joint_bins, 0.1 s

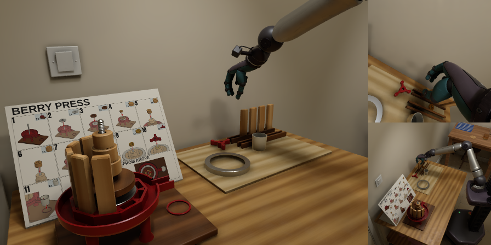R joints 51 48 37 78 -51 19 28, 677 -296 223, 15 -5 -99, 92 -35 16, 26, tips 15 26 124, 23 67 125, 7 68 125, -10 40 66, -21 39 59. Torso joints 695. Base. Camera 187 526 402, 64 -71 -29, -75 -66 -3

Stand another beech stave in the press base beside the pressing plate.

134 141 138 114 130 134 109 69 128 128 128 128 128 128 128 128 128 128 128 128 128 128 128 127 128 128 128
